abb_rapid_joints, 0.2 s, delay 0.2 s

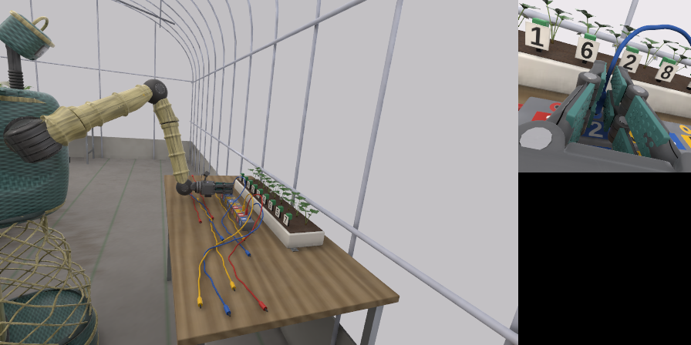R joints 119 -10 -13 113 -148 -75 10, 839 -377 79, 87 -49 0, -49 -87 0, 10. Torso joints 566. Base. Camera -38 -1442 498, 70 68 -23, 71 -69 10
MoveAbsJ [119.2,-10.4,-13.0,112.6,-148.3,-74.8,10.3], vmax, fine, tool0;
g_MoveTo 9.6;
Set_torso [566.2];
Set_base [0.0,0.0,0.0];

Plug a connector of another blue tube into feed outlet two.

MoveAbsJ [118.0,-10.1,-12.9,111.7,-148.5,-73.7,10.1], vmax, fine, tool0;
g_MoveTo 0.0;
Set_torso [565.2];
Set_base [-0.2,0.0,0.0];
